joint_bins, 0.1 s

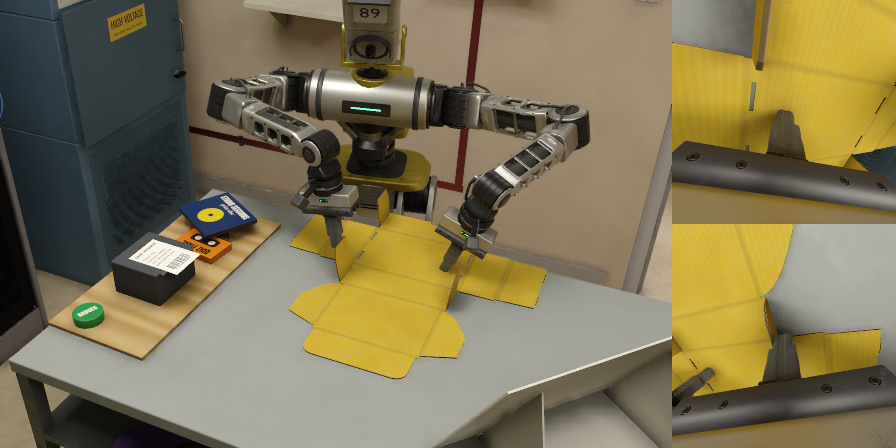R joints 107 11 -101 74 -69 78 71, 499 14 66, 4 18 -98, -20 -96 -18, 0. L joints 109 56 -113 93 -60 74 19, 458 240 15, -6 -34 -94, -20 -92 35, 0. Torso joints 279. Camera 1773 283 933, -83 -18 -54, -22 98 1

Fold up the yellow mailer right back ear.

122 124 130 124 126 119 128 0 128 128 128 128 128 128 128 0 128
